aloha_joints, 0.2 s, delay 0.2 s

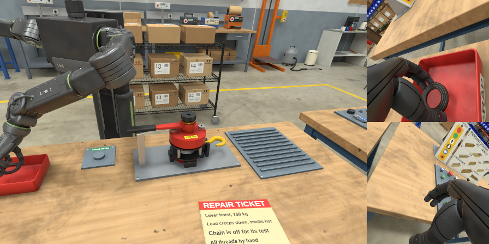R joints 129 81 -125 126 74 -59 40, 464 -301 222, 0 0 -100, 98 17 0, 60, tips 12 3 105, 20 75 105, 5 76 105, -8 33 55, -18 33 50. L joints 91 35 -117 110 40 -53 82, 513 74 53, -1 0 -100, -96 29 0, 45, tips 14 -5 105, 20 -63 106, 5 -63 105, -8 -36 47, -18 -35 43. Torso joints 706. Base. Camera 809 716 508, -83 -27 -49, -33 94 4
[1.588, 0.610, -2.038, 1.927, 0.701, -0.917, 1.434, 0.56, 0.014, -0.005, 0.105, 0.020, -0.063, 0.106, 0.005, -0.063, 0.105, -0.008, -0.036, 0.047, -0.018, -0.035, 0.043, 2.257, 1.408, -2.187, 2.202, 1.292, -1.037, 0.696, 0.74, 0.012, 0.003, 0.105, 0.020, 0.075, 0.105, 0.005, 0.076, 0.105, -0.008, 0.033, 0.055, -0.018, 0.033, 0.050, 0.706, 0.000, 0.000, 0.000]

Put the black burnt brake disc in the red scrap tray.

[1.493, 0.591, -2.041, 1.867, 0.603, -0.891, 1.467, 0.38, 0.013, -0.020, 0.104, 0.019, -0.055, 0.104, 0.005, -0.056, 0.104, -0.009, -0.035, 0.047, -0.018, -0.035, 0.043, 2.257, 1.408, -2.188, 2.202, 1.292, -1.037, 0.696, 0.74, 0.012, 0.003, 0.105, 0.021, 0.076, 0.105, 0.005, 0.076, 0.105, -0.008, 0.033, 0.055, -0.018, 0.033, 0.050, 0.706, 0.000, 0.000, 0.000]
